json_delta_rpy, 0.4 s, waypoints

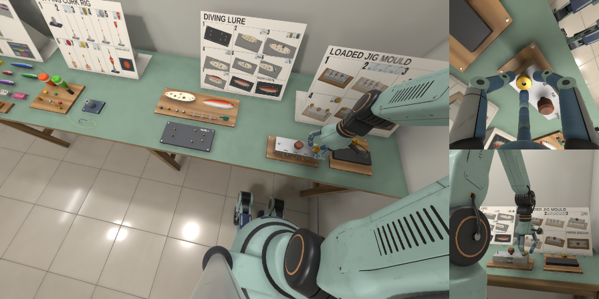R 326 -93 71, -1 0 -100, -38 93 0, 35, tips 0 -26 147, 22 13 147, -22 13 147. Base. Camera 36 222 624, 35 8 -93, 21 -98 0

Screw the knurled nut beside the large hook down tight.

{"arm": {"position": {"x": 0.1, "y": 0.2, "z": 0.0}, "rotation": {"roll": 0.1, "pitch": -0.2, "yaw": 33.5}, "grip": 0.13, "thumb": {"thumb_x": 0.0, "thumb_y": 10.9, "thumb_z": -2.3}, "index": {"index_x": -11.4, "index_y": -6.5, "index_z": -3.4}, "middle": {"middle_x": 11.3, "middle_y": -6.5, "middle_z": -3.8}}, "base": {"forward": 0.1, "left": -0.1, "turn_left": 0.0}}
